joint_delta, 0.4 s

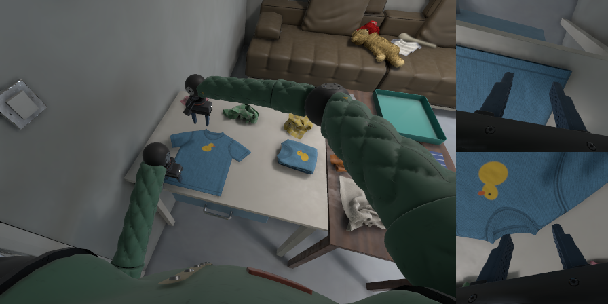R joints 72 2 -96 66 -104 77 -105, 819 209 857, 0 0 -100, 15 99 0, 52. L joints -8 10 -1 125 11 -108 -2, 528 282 807, 14 -2 -99, 15 99 0, 49. Torso joints 811. Base. Head 6 53. Camera 136 11 1561, 59 6 -81, 10 -100 0

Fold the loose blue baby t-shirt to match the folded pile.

R483472493451494482484500 L498500499493498510500500 B500500500
